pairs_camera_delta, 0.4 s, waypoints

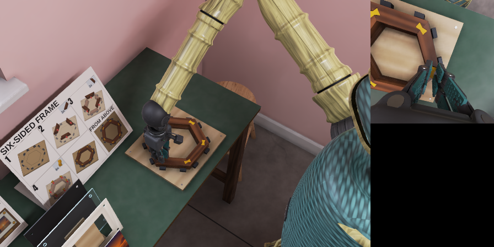R -88 107 1467, 0 60 80, -58 65 -48, 13. Base. Camera 1314, 0 -59 -81

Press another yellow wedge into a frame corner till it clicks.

position x=-2 y=+5 z=+6 grip=-13 | base forward=+0 left=+0 turn_left=+0.0
